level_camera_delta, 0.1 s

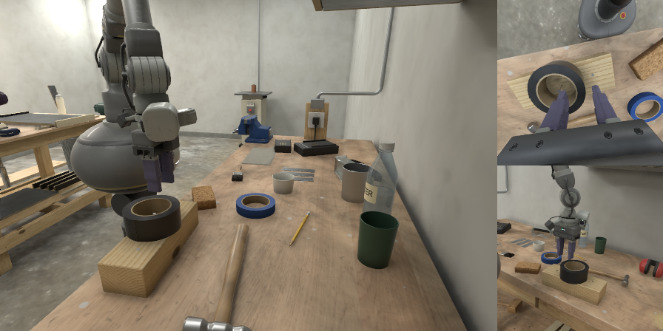R -196 238 580, 0 100 0, 27 0 96, 42. Camera 388, 0 33 94, 100 1 0

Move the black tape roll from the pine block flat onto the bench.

R500521500500500500500
